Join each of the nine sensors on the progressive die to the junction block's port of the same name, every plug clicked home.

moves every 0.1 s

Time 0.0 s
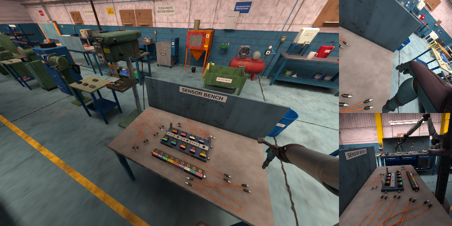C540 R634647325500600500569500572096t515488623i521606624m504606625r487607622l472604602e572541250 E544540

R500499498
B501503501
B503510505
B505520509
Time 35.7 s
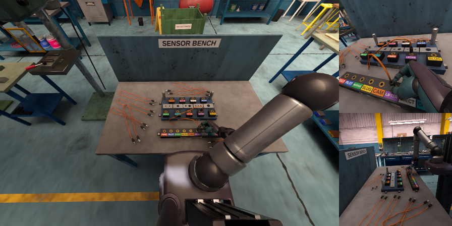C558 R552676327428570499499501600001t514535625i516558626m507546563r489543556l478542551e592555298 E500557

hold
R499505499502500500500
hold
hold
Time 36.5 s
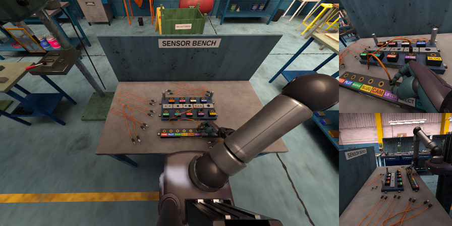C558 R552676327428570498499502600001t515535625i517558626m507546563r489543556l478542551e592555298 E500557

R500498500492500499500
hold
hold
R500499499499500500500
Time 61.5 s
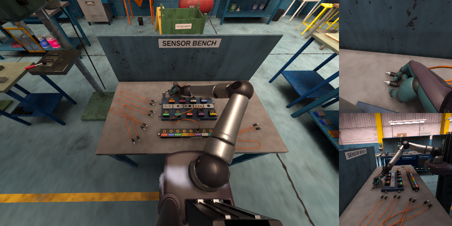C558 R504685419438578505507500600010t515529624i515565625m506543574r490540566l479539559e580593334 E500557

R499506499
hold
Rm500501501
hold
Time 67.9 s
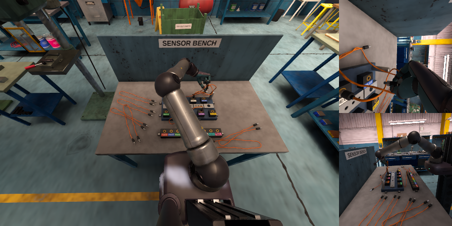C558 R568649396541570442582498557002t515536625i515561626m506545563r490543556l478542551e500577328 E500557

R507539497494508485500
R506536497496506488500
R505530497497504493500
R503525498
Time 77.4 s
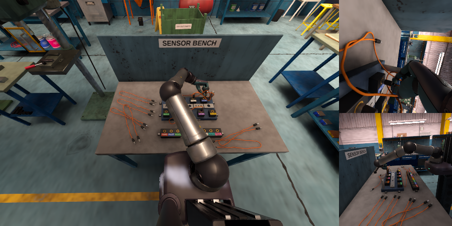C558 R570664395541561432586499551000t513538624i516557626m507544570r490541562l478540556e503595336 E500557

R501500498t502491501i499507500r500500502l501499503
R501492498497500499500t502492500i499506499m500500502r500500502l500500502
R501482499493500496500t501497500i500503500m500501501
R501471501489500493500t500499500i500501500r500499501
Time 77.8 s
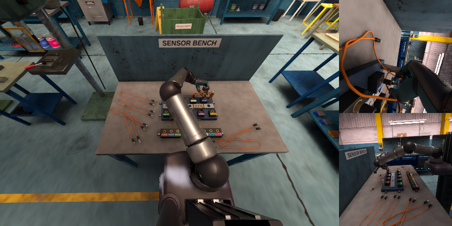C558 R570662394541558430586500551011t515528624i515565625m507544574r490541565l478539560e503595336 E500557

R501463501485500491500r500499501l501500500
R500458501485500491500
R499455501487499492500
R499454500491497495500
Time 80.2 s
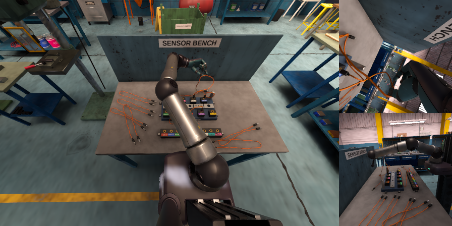C558 R562625406569532435568500573011t515529625i515565625m507544574r490540566l479539560e499589332 E500557

R469513540496478494500
R469513540497478495500
R471512535499480499500
R475512527502483504500
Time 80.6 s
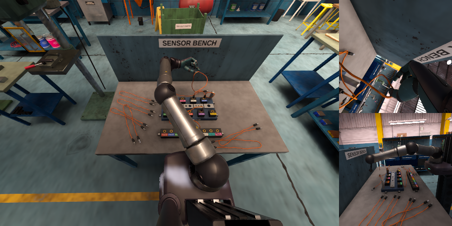C558 R551630422586524455546500589011t515529625i515565625m507544574r490540566l479539560e497597333 E500557

R480511517505487511500
R484511509507491517500
R486510504508493521500
R488511503508493522500
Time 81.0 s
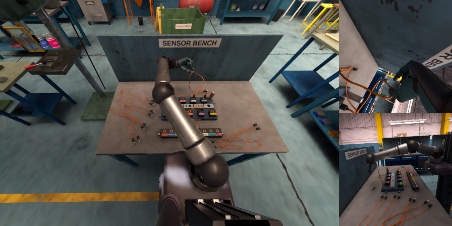C558 R544635428586540468535500594011t515529625i515565625m507544574r490540566l479539560e495592331 E500557

R487511503508493522500
R488511503507494522500
R488511503507494523500
R488511503506494523500
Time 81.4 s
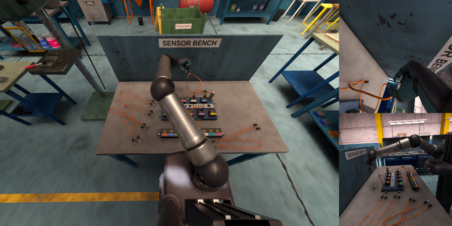C558 R539640430574563479527500596011t515529625i515565625m507544574r490540566l479539560e496582327 E500557

R489511502506494522500
R490510502505494521500
R491509502504495519500
R493507502504495516500
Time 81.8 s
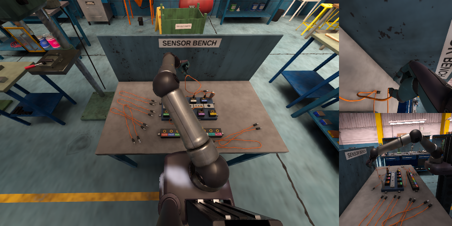C558 R535644431558581488521500598011t515529625i515565625m507544574r490540566l479539560e500573325 E500557

R494506502503496513500
R496505501502497510500
R498502500501498507500
hold
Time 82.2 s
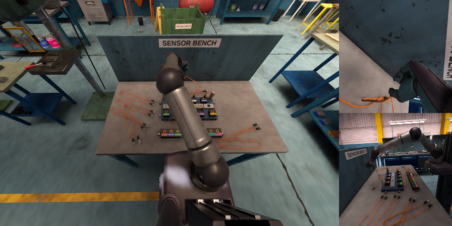C558 R532647432547588492517500599011t515529625i515565625m507544574r490540566l479539560e503570325 E500557

hold
hold
hold
hold
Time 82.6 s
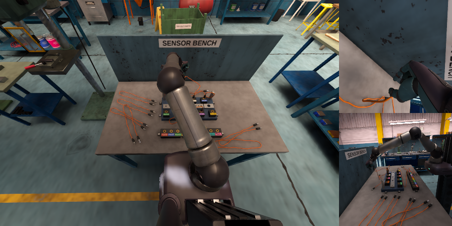C558 R532647432546588492516500599011t515529625i515565625m507544574r490540566l479539560e504569325 E500557

R501488499
R501476499
R505461498500499500500
R512454497500497501500
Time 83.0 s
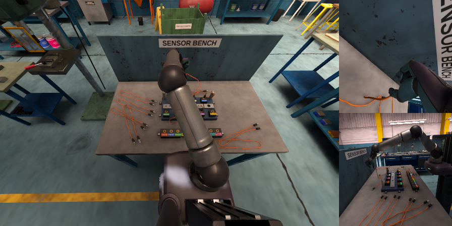C558 R533639432546588492516500599011t515529625i515565625m507544574r490540566l479539560e505566323 E500557

R531462495500494501500e520474490
R550476493500492502500
R565490491500490502500
R570499490501490502500
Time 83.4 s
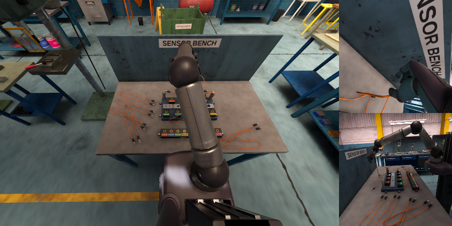C558 R549631430545589497506501600011t515529625i515565625m507544574r490540566l479539560e514557321 E500557

R569509490501490502500
R565520490501490501500
R556535492500490501500
R546548493500490502500
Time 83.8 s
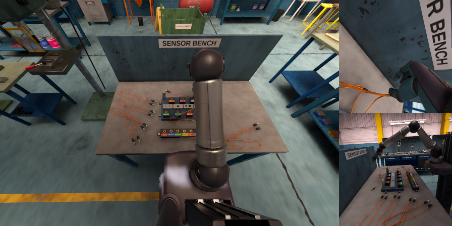C558 R569639428544590502494500600011t515529625i515565625m507544574r490540566l479539560e529553321 E500557

R534559494500490502500
R525564495500490502500
R518566496500490502500
R515564497500490502500
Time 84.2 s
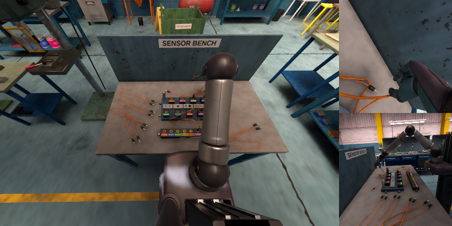C558 R577661427542591507483501599011t515529625i515565625m507544574r490540566l479539560e544558327 E500557

R512557497500491502500
R510548497501493501500
R506537498
R503527498
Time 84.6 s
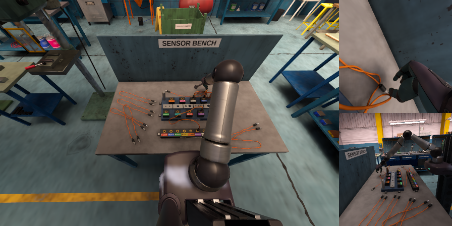C558 R580676426540591510476500597011t515529625i515565625m507544574r490540566l479539560e554567332 E500557

R501516499
hold
hold
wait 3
R499499499
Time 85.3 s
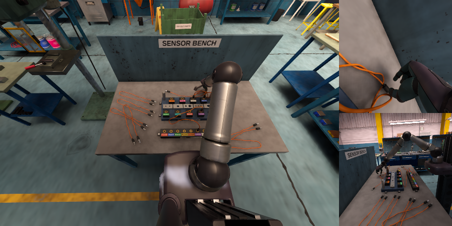C558 R581680426540591510475500597011t515529625i515565625m507544574r490540566l479539560e555570333 E500557

hold
hold
R499499499
hold
hold
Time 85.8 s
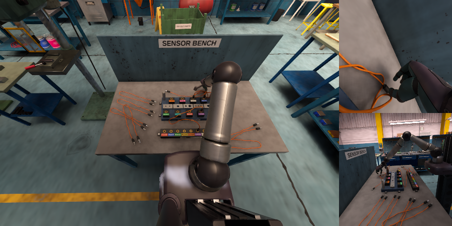C558 R580680426540591510475500597011t515529625i515565625m507544574r490540566l479539560e555570333 E500557

hold
R504503497500503500500
R507508495500506499500
R508513495500507498500
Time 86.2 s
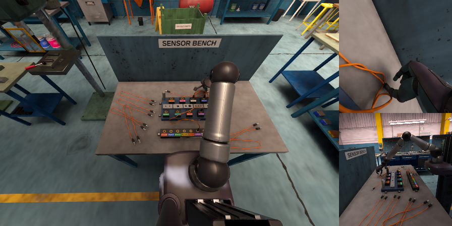C558 R581681426541591509479500598011t515529625i515565625m507544574r490540566l479539560e553570334 E500557

R506516497500507498500
R504515499
R502512499501503499500
R502507499
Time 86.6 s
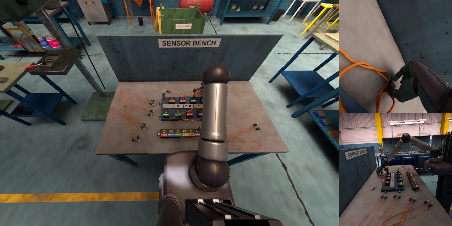C558 R583686425543590507484500599011t515529625i515565625m507544574r490540566l479539560e548574337 E500557

hold
hold
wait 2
Rt501506500i500496500
hold
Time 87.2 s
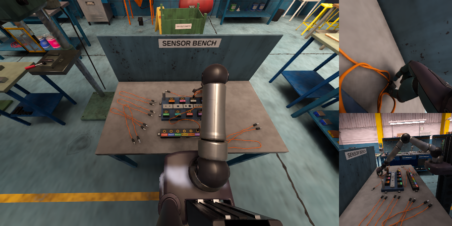C558 R583686425543590507485500599010t514529625i515565625m507544574r490540566l479539560e547575337 E500557

Rt501506500i501495500
Rt501506500i501495500
Rt501506500i501495500
Rt501504499i501496499
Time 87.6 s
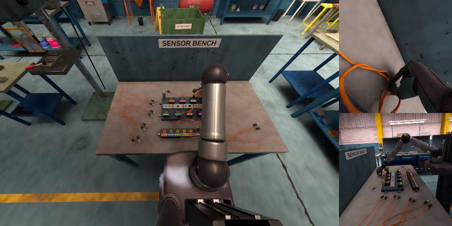C558 R583686426543590507485500599003t515534625i516561626m507544574r490540566l479539560e547575337 E500557

Rt501511497i501490497m500500498r500500499l500500499
Rt502516495i503484495m500500497r500500497l500500497
Rt502517494i503483494m500500497
R501501497t502517494m500500497r500500497
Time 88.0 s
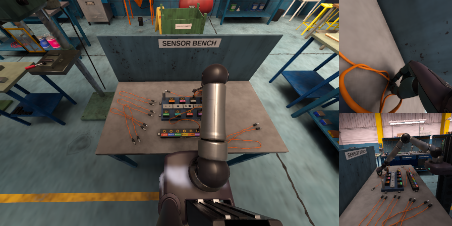C558 R583686426543590507485499599001t514536625i516560626m507544572r490540563l479539557e547575337 E500557

R500501496m500500497r500500497l501501498
R500501495m500500497l501501498
R501501495m500500497r500500497l501501498
Rm500500497r500500497l500500498
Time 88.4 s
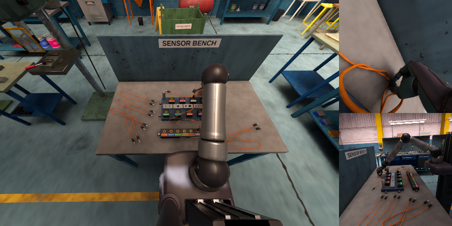C558 R583686425543590507485499599001t514537625i516561626m507544568r490540560l479540555e547574337 E500557

R501499497
R501496498m500500497r500501498l500500498
R500492498
R500487499t502514496i501485495m500500497r500501498l500501498
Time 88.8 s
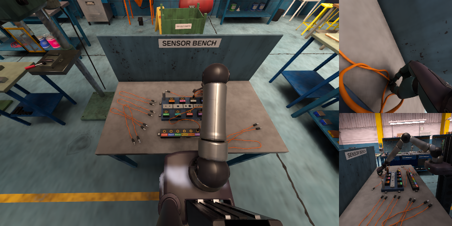C558 R583686424543590507485500599001t514537625i517560626m507544565r490540558l479540553e547574336 E500557

R500485500t502509497i501489497m500501498r500501499
R500486499t502508498i501491498m500501500r499502499
R501489499t501508498m500500501r499502500l500500501
Rm500499502r500501501
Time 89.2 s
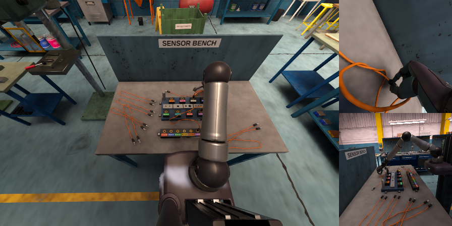C558 R583681424543590507485500599002t515536625i516561627m507545563r490542557l478541551e547571335 E500557

Rr500500501
hold
R500499499
hold
R500497499
